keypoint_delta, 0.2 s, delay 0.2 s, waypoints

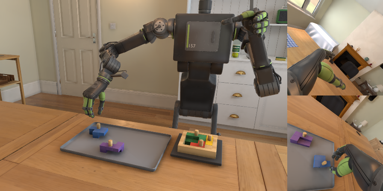R -201 368 907, -3 100 -4, -64 -5 -77, 27, tips 15 26 125, 24 68 126, 6 68 125, -10 40 66, -21 39 59. L 300 -12 744, -86 18 -49, -49 2 87, 96, tips 15 12 123, 21 -106 124, 4 -106 125, -13 -107 122, -28 -104 102. Camera 1226, 1 30 95, 100 -2 0

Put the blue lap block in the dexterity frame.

R514533486497500497503500504t500500500i500500500m500500500r500501500l500500500 L500500500
